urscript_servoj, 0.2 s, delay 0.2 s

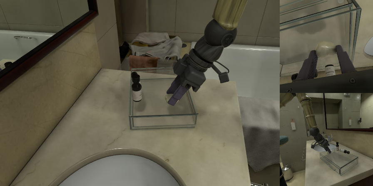R joints -35 51 -2 119 -37 -22 14, 466 322 78, 26 42 -87, -85 52 0, 40. Torso joints 727. Camera 41 663 486, 71 -39 -59, -51 -86 -4
servoj([-0.6035, 0.8910, -0.0288, 2.0813, -0.6460, -0.3867, 0.2379])
rq_move(163)
set_torso([0.727])

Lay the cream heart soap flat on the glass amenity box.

servoj([-0.5662, 0.8648, -0.0023, 2.0800, -0.6813, -0.3555, 0.2497])
rq_move(182)
